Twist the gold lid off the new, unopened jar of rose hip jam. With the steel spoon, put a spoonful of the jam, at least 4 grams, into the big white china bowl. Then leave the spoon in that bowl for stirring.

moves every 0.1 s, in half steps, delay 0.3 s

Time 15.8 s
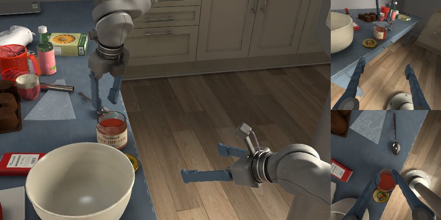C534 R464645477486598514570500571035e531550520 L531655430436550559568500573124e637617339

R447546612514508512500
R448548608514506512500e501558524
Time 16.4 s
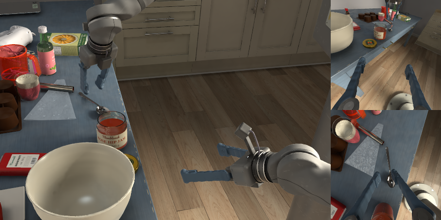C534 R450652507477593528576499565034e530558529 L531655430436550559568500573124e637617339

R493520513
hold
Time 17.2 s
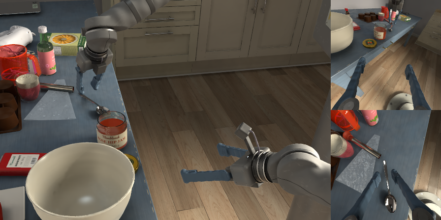C534 R444660519473591532578500563034e531567530 L531655430436550559568500573124e637617339

R506540489
R503534492
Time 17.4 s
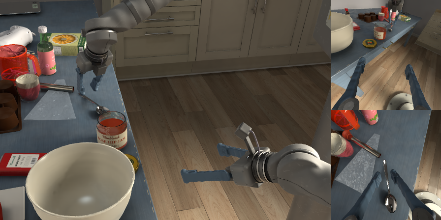C534 R444662519474591532578500563030e531568529 L531655430436550559568500573124e637617339

R502528496
R500518497501500501496
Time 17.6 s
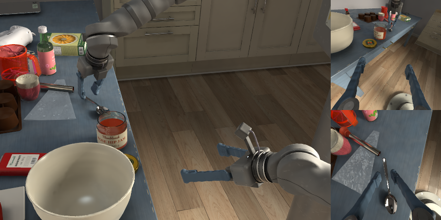C534 R445665518474591532578500563030e531570528 L531655430436550559568500573124e637617339

R503510503500504500500
R506504506499508499500
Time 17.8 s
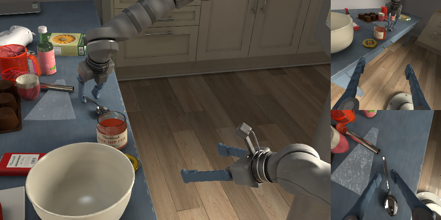C534 R445668517474591532578500563030e532573526 L531655430436550559568500573124e637617339

R511500509496518498500
R518500510493528496494
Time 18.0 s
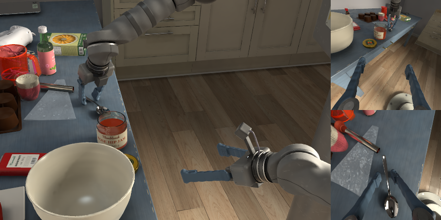C534 R445670517473591533578500563030e532575525 L531655430436550559568500573124e637617339

R524500513490534496500
R527502513487538493500
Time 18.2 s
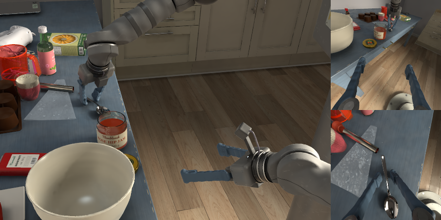C534 R446670517475591533579500561026e532575525 L531655430436550559568500573124e637617339

R528502512485538493500
R527502511482538493500
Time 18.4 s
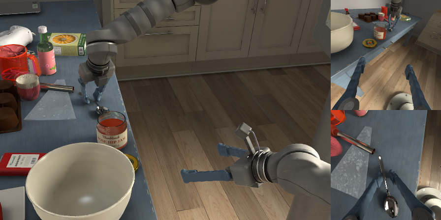C534 R447670518479592533584500554020e532575524 L531655430436550559568500573124e637617339

R525500506479534492500
R524500508476532492500
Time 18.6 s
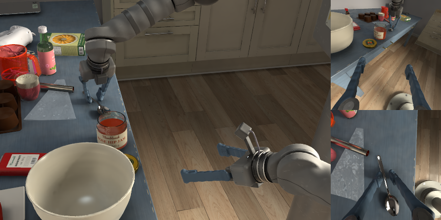C534 R449670520484594531590501544020e532576524 L531655430436550559568500573124e637617339

R523502503473528492500
R523502503469528494500
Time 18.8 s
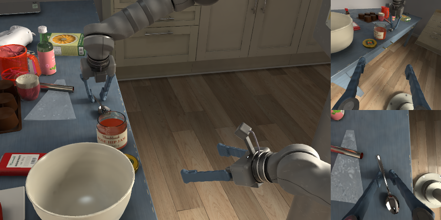C534 R452670520489596528594501533020e532576525 L531655430436550559568500573124e637617339

R520502500466526494500
R517500500465524495500
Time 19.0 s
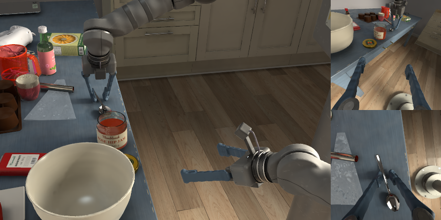C534 R454670521494597522597501524020e532576528 L531655430436550559568500573124e637617339

R516502499463520496500
R514502497462516498500
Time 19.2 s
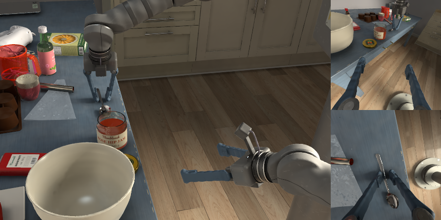C534 R456670521497599513599501516020e532575532 L531655430436550559568500573124e637617339

R513502499462514498500
R509502497463512499500
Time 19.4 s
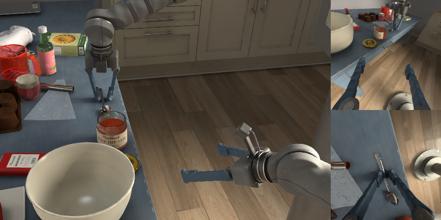C534 R457670521499600503600501509020e533575538 L531655430436550559568500573124e637617339

R506502497472510499500
R504502499480506500500
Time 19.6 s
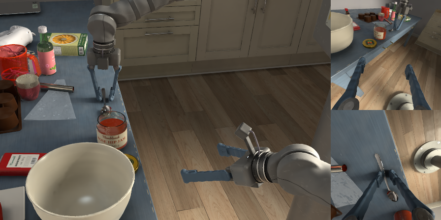C534 R458671521500600491600501504020e534575544 L531655430436550559568500573124e637617338

R501502499489502500500
hold
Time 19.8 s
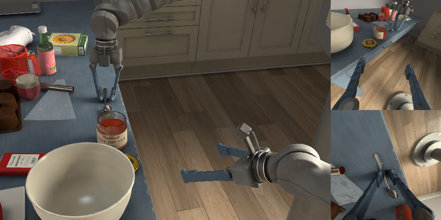C534 R459671521500598481600500500020e535576549 L531655430436550559568500573124e637617338

hold
R500502500500500500480
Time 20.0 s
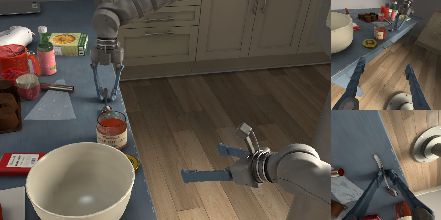C534 R459671521499597476600500498020e536578552 L531655430436550559568500573124e637617339

hold
hold
